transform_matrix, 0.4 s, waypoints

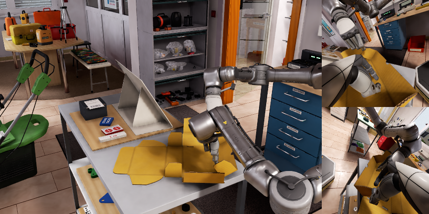R 592 -133 86, 0 0 -100, -3 100 0, 0, tips 18 39 121, 19 62 122, 7 48 69, -11 46 61. L 598 15 38, -20 -1 -98, 3 100 -2, 2, tips 17 -38 132, 19 -63 135, 7 -49 68, -11 -46 60. Base. Camera 664 1046 692, 13 -91 -39, -99 -13 -2
right matrix: -1.000 -0.028 0.003 0.592 -0.028 1.000 0.000 -0.133 -0.003 0.000 -1.000 0.086; gripper: 0.000; thumb: 0.018 0.039 0.121; index: 0.019 0.062 0.122; middle: 0.007 0.048 0.069; ring: -0.011 0.046 0.061
left matrix: -0.980 0.033 -0.197 0.598 0.036 0.999 -0.013 0.015 0.196 -0.020 -0.980 0.038; gripper: 0.002; thumb: 0.017 -0.038 0.132; index: 0.019 -0.063 0.135; middle: 0.007 -0.049 0.068; ring: -0.011 -0.046 0.060
base: 0.000 0.000 0.000

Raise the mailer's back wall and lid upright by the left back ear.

right matrix: -0.999 0.032 0.008 0.599 0.032 0.999 -0.001 -0.131 -0.008 -0.001 -1.000 0.116; gripper: 0.008; thumb: 0.016 0.032 0.122; index: 0.018 0.070 0.124; middle: 0.007 0.047 0.078; ring: -0.011 0.044 0.070
left matrix: -0.987 0.015 -0.163 0.617 0.018 1.000 -0.015 0.026 0.162 -0.018 -0.987 0.065; gripper: 0.051; thumb: 0.011 -0.005 0.133; index: 0.016 -0.096 0.135; middle: 0.007 -0.047 0.080; ring: -0.011 -0.043 0.071
